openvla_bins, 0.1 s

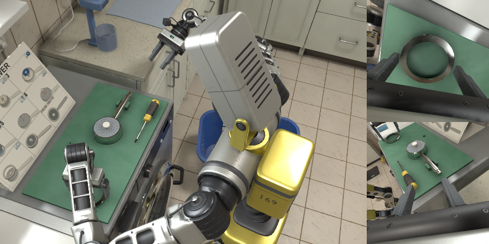R -99 -229 1458, -61 79 3, -71 -56 42, 54. L -302 221 1227, -4 63 78, -98 -17 9, 110. Base. Camera 1996, 3 -62 -78

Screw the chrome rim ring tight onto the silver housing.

128 128 128 128 128 128 125 128 129 130 129 129 127 254 128 128 128
